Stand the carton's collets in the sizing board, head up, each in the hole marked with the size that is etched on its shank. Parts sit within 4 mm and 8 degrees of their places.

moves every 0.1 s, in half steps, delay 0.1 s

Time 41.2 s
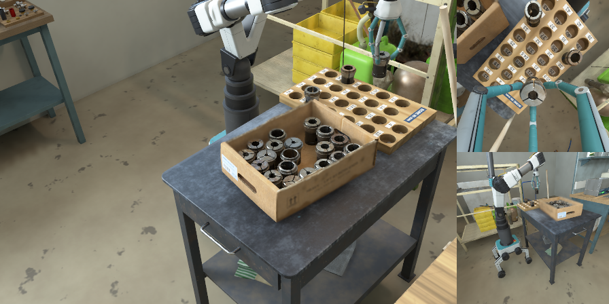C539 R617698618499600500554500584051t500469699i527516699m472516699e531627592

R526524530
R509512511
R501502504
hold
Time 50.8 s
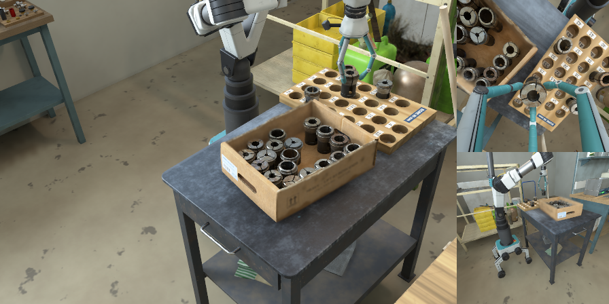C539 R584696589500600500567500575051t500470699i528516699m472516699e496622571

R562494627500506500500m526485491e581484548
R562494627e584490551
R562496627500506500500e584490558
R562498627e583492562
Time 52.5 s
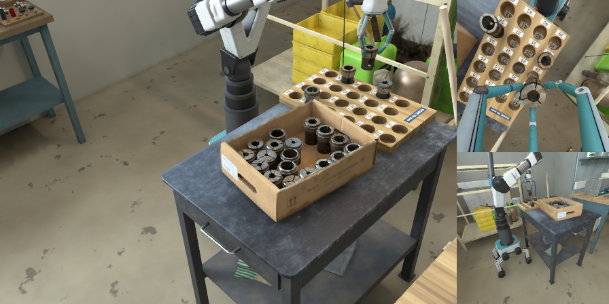C539 R609703637500600500571500570051t500470699i528516699m472516699e528621594

R497588502e509538483
R497592502e516540488
R498582504499500498500e515534493
R500564503
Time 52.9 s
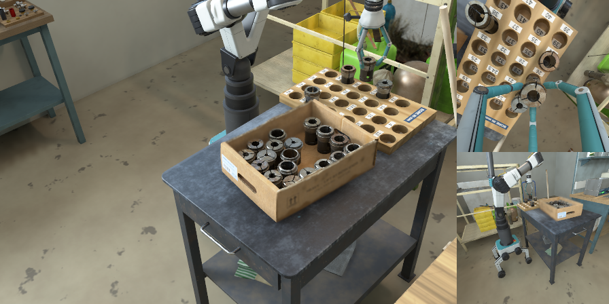C539 R608718637501600501571499570051t500470699i528516699m472516699e530627591

R498552504
R500542503
R500534503
R500522503
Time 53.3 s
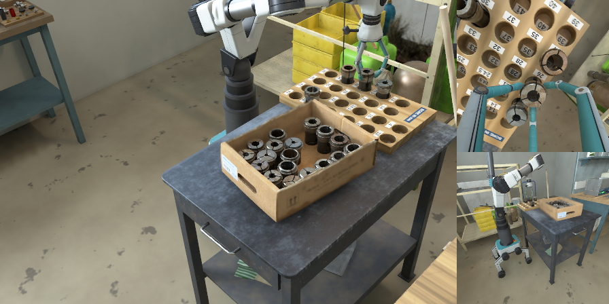C539 R608728637501600500571499570051t500470699i528516699m472516699e532631591

hold
hold
R498496504
hold
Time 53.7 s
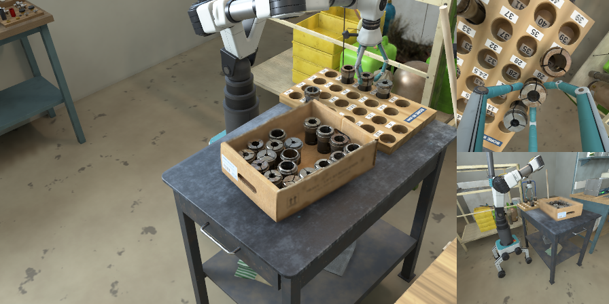C539 R608730637501600500571499570051t500470699i527517699m472516699e532632591

hold
R500500503t500509498i487493496m514492496
R500498503t500501500i500500501m500500501
R500486503t500499500i501500500m499500500
R500468503t500498500i502500500m499500500
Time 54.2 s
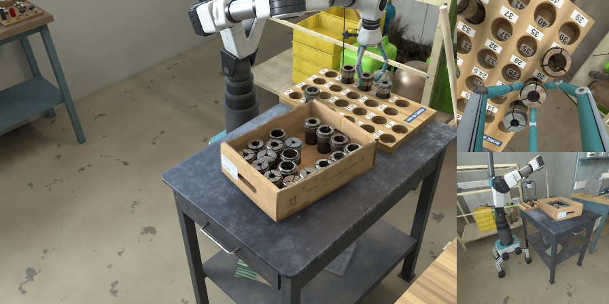C539 R608730637501600500571499570054t500469699i529518700m470518700e532632590

R498436501t500498499i502500499m499500499
R496410498500502500500t500498500i501501500m500501500e478456505
R479406481500514500500t500496500i502502500m498502500
R465418462500526500500t500496501i502501500
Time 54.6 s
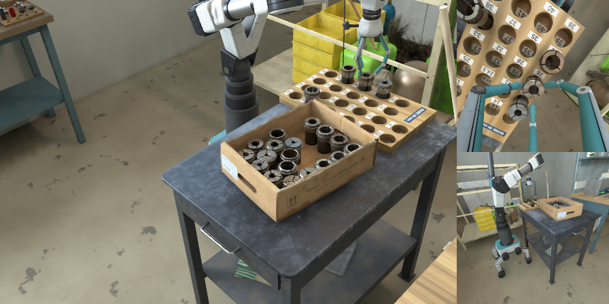C539 R608717636502600500572499569059t500465699i531519699m468519700e529625591

R456444451501538502500
R455466449501544502500
R457482452501546502500t500499500e454476478
R458488454498546501500
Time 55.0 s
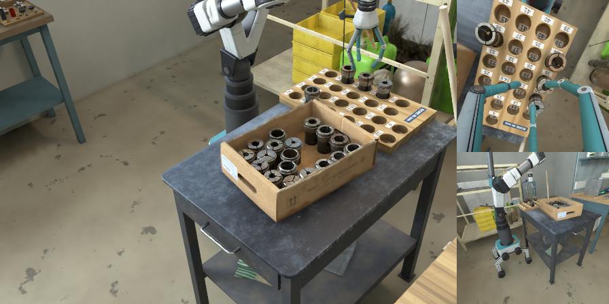C539 R600710627502600501587498550063t500462699i532519699m467519700e519620585

R460492455498546501500
R458496454498546501500
R460498453500548500500
R460498453500548500500
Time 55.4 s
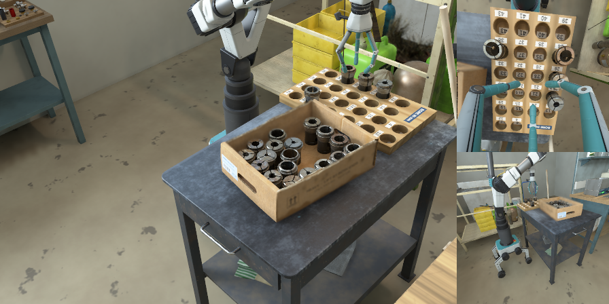C539 R593709619501600500597499524063t500462699i532519699m467519700e510616582

R460496455500546500500e452486482
R458498454498546501500e455486485
R458498454500546503500e455488485
R458498454501546502500e454492483
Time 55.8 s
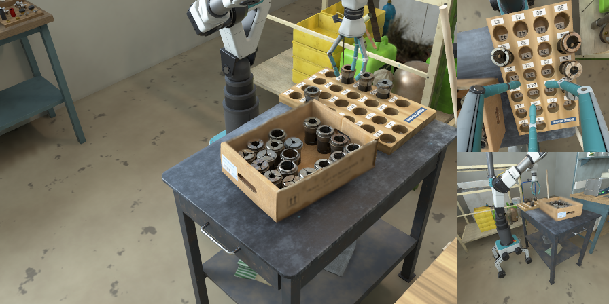C539 R585709611501600499600499496063t500462699i532519699m467519700e502614579

R460498453500548500500e452492485
R458498454500548500500e452494485
R460496455500546500500e452492487
R458498454500546500500
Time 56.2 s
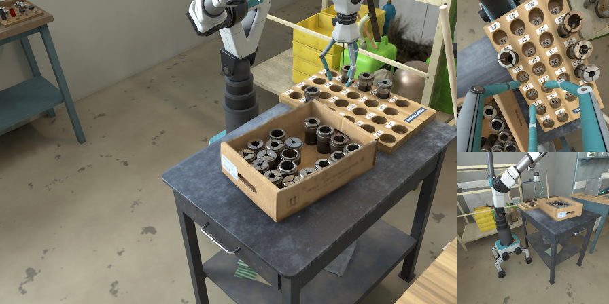C539 R578709602501600500595499468063t500462699i532519699m467519700e493612577

R458498454498546501500
R458498454500548503500
R460498453501548502500
R460498455500546500500
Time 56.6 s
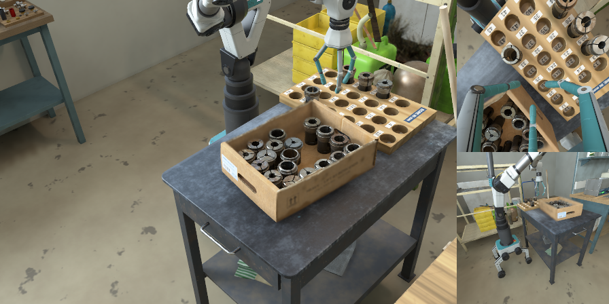C539 R571709594500600500582500442063t500462699i532519699m467519700e485611575

R458498454500546500500e454496493
R458496454498546501500e456494496
R461498454498546501500e456496496
R458500454500546500500
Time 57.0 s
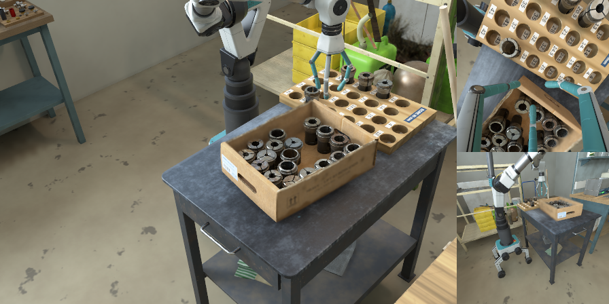C539 R564709585500600500563500422063t500462699i532519699m467519700e476610574

R457504452500546500500e450524479
R453506448500546500500e446532474
R450518443498540501500e444546468
R450528443498530501500e444556465
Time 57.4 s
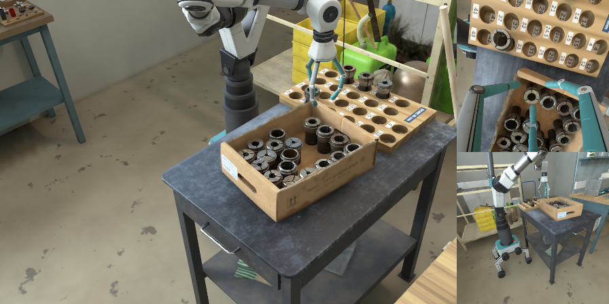C539 R556711576501600500540500408063t500462699i532519699m467519700e467614571

R461532457500518500500e458554470
R479526476500508500500e477536480
R492516493
R498506501
